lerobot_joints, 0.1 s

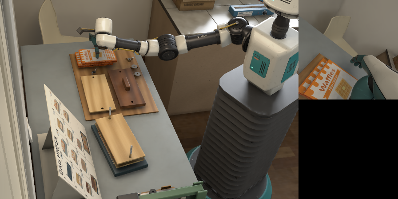R joints 67 35 42 -22 -101 79, 498 -660 90, -1 -3 -100, -41 -91 3, 96, tips 15 -22 117, 21 116 118, 4 116 120, -13 117 115, -27 111 98. Torso joints 242. Base. Camera 1468 654 1251, -55 -51 -67, -75 65 12
{"j1.pos": 66.5, "j2.pos": 35.0, "j3.pos": 42.2, "j4.pos": -21.9, "j5.pos": -100.6, "j6.pos": 79.0, "grip.pos": 100, "thumb_x.pos": 15.3, "thumb_y.pos": -22.1, "thumb_z.pos": 117.4, "index_x.pos": 21.2, "index_y.pos": 115.9, "index_z.pos": 118.2, "middle_x.pos": 4.0, "middle_y.pos": 116.3, "middle_z.pos": 119.7, "ring_x.pos": -12.7, "ring_y.pos": 116.9, "ring_z.pos": 115.4, "little_x.pos": -27.1, "little_y.pos": 110.8, "little_z.pos": 97.6, "t1.pos": 241.9, "forward.pos": 0.0, "left.pos": 0.0, "turn_left.pos": 0.0}

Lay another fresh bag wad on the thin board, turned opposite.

{"j1.pos": 60.9, "j2.pos": 35.9, "j3.pos": 50.0, "j4.pos": -19.0, "j5.pos": -104.7, "j6.pos": 79.8, "grip.pos": 100, "thumb_x.pos": 15.2, "thumb_y.pos": -22.2, "thumb_z.pos": 117.4, "index_x.pos": 21.2, "index_y.pos": 115.9, "index_z.pos": 118.3, "middle_x.pos": 4.0, "middle_y.pos": 115.6, "middle_z.pos": 119.5, "ring_x.pos": -12.7, "ring_y.pos": 116.1, "ring_z.pos": 115.9, "little_x.pos": -27.8, "little_y.pos": 114.0, "little_z.pos": 94.9, "t1.pos": 241.9, "forward.pos": 0.1, "left.pos": 0.1, "turn_left.pos": 0.0}
